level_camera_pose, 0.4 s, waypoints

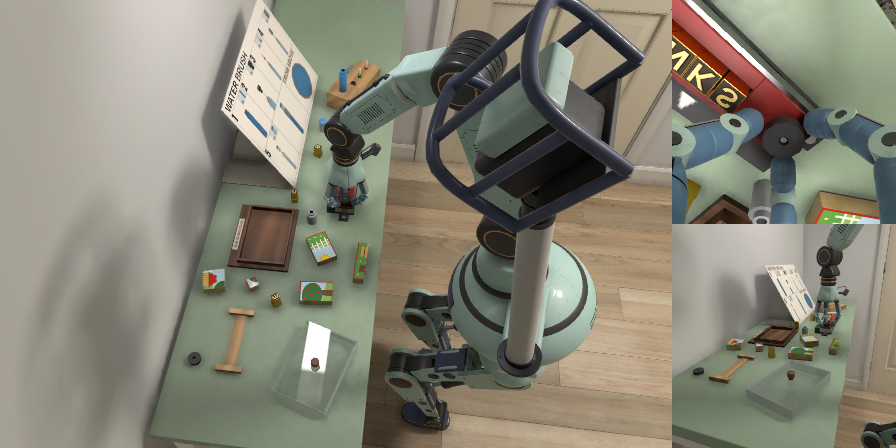R 22 1199 907, 0 100 0, 13 0 -99, 31, tips 0 -24 147, 20 12 147, -21 11 147. Base. Camera 1243, 0 82 57, 100 0 0
R505800477500600500513500401031t500500500i500500500m500500500 B500500500

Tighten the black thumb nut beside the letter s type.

R505800477500600500511500401009t500507500i495497500m506497500
